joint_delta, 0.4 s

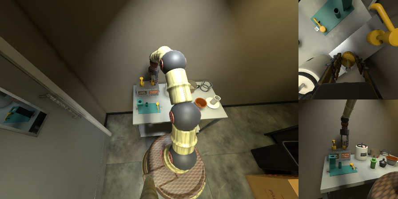R joints 9 33 25 67 0 55 -138, 721 -111 170, -1 1 -100, 78 62 0, 48. Torso joints 254. Camera 48 168 933, 52 -18 -83, -33 -94 0

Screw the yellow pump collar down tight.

R500499500502496500999495
